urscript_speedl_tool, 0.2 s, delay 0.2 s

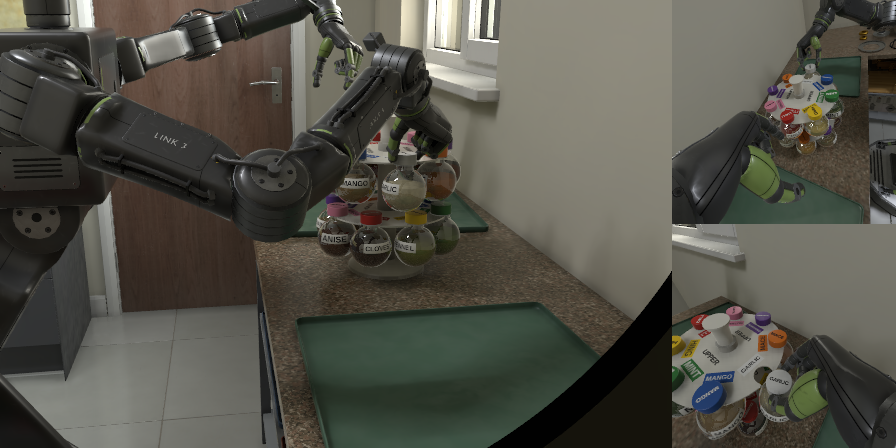R 121 233 1174, -27 82 50, 88 0 47, 21, tips 15 21 124, 14 70 125, 7 45 63, -10 42 56, -22 41 51. L -8 149 1539, -22 94 -26, -76 0 66, 48, tips 15 -4 124, 15 -89 126, 7 -43 74, -10 -40 66, -22 -39 59. Base. Camera 489, 0 29 96, 100 0 0

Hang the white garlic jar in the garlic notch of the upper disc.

speedl(in_tool([0.050, 0.020, 0.036, 0.00, 0.00, 0.00]), a=5) # right
rq_move(238) # right
set_thumb([-0.005, -0.004, 0.000]) # right
set_index([0.000, 0.000, 0.000]) # right
set_middle([0.000, 0.000, 0.000]) # right
set_ring([0.000, 0.000, 0.000]) # right
set_little([0.000, 0.000, 0.000]) # right
speedl(in_tool([0.000, 0.000, 0.000, 0.00, 0.00, 0.00]), a=5) # left
rq_move(129) # left
set_thumb([0.000, 0.000, 0.000]) # left
set_index([0.000, 0.000, 0.000]) # left
set_middle([0.000, 0.000, 0.000]) # left
set_ring([0.000, 0.000, 0.000]) # left
set_little([0.000, 0.000, 0.000]) # left
set_base([0.000, 0.000, 0.00])
